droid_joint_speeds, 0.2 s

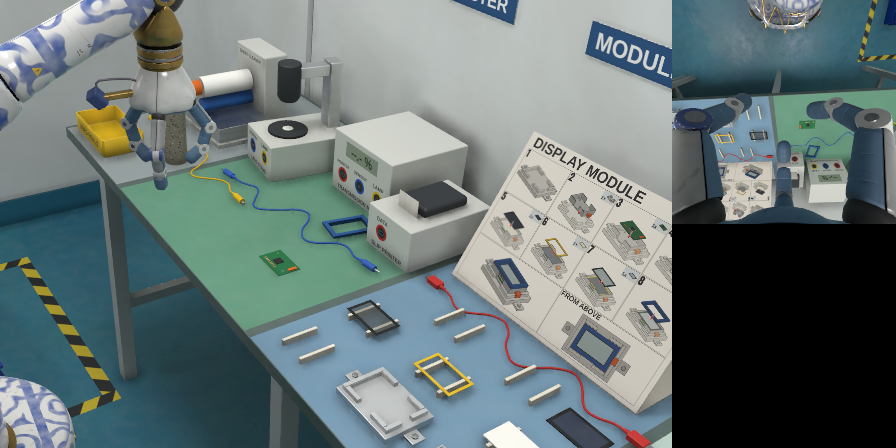R joints -1 6 -2 59 0 115 -61, 406 -6 311, 0 0 -100, 50 87 0, 65, tips 0 -49 147, 31 18 138, -31 18 138. Torso joints 299. Base. Camera 62 -994 847, 46 72 -52, 86 -51 6

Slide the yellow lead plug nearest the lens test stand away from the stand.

[0.01, -0.02, -0.01, 0.02, 0.01, 0.00, -0.02, 0.67, 0.000, 0.041, -0.040, -0.021, -0.016, -0.001, 0.021, -0.016, -0.001, 0.000, 0.077, 0.092, 0.00]
